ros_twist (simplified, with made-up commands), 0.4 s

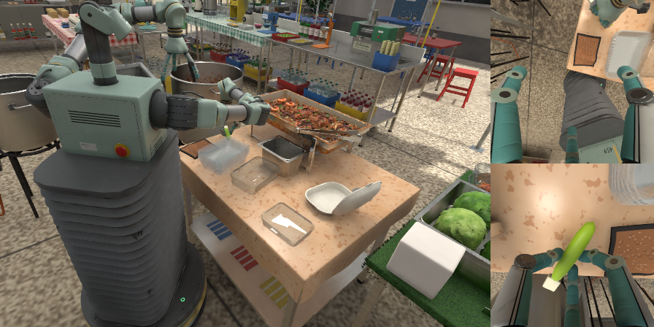R 548 -269 751, 0 0 -100, -31 95 0, 22, tips 0 -23 147, 15 10 145, -13 9 145. L 447 -74 1066, 0 0 -100, 0 -100 0, 142, tips 0 82 147, 71 -41 147, -71 -41 147. Camera -740 -488 1449, 82 7 -56, 12 -99 5

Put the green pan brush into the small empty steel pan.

right_twist: {linear: {x: -0.098, y: -0.170, z: 0.099}, angular: {x: -0.06, y: 0.22, z: 0.26}}
right_gripper: {position: 0.007}
right_thumb: {thumb_x: 0.000, thumb_y: 0.000, thumb_z: 0.000}
right_index: {index_x: 0.002, index_y: -0.001, index_z: 0.002}
right_middle: {middle_x: 0.000, middle_y: 0.000, middle_z: 0.000}
left_twist: {linear: {x: -0.001, y: 0.000, z: 0.000}, angular: {x: 0.00, y: 0.00, z: 0.00}}
left_gripper: {position: 0.142}
left_thumb: {thumb_x: 0.000, thumb_y: 0.000, thumb_z: 0.000}
left_index: {index_x: 0.000, index_y: 0.000, index_z: 0.000}
left_middle: {middle_x: 0.000, middle_y: 0.000, middle_z: 0.000}
